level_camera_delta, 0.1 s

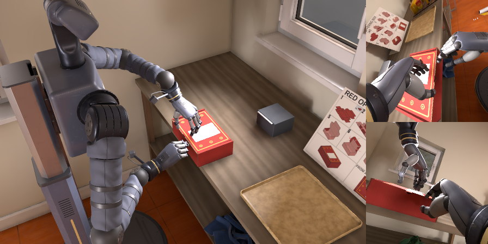R -41 985 1047, 64 46 61, 50 -86 11, 13, tips 15 27 125, 15 67 125, 7 44 74, -10 40 66, -21 39 60. L -35 949 1123, -4 100 2, -83 -5 55, 55, tips 15 -12 124, 21 -82 125, 4 -82 126, -12 -82 122, -27 -84 109. Base. Camera 1808, -3 63 78, 100 5 0

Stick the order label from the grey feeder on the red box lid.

R510477465497499500526t501482500i500517500m500500500r500500500l500500500 L498472519499492497525t500513500i500488500m499486499r500489500l501491498 B500500500
